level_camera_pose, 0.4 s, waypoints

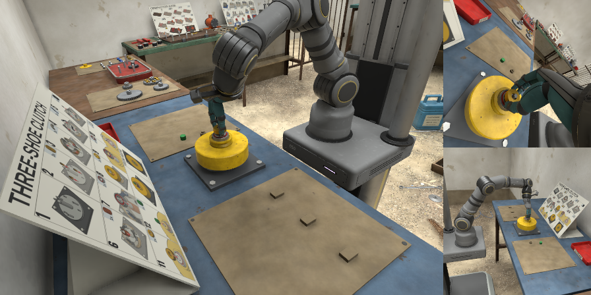R -30 297 556, 0 100 -1, -29 1 96, 25, tips 14 20 104, 20 58 105, 5 58 105. Base. Camera 405, -4 54 84, 100 8 0
R493574389500600499471501596025t500500500i500500500m500500500 B500500500

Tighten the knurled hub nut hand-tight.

R493574389500600500489500599010t503515496i499491498m500492497
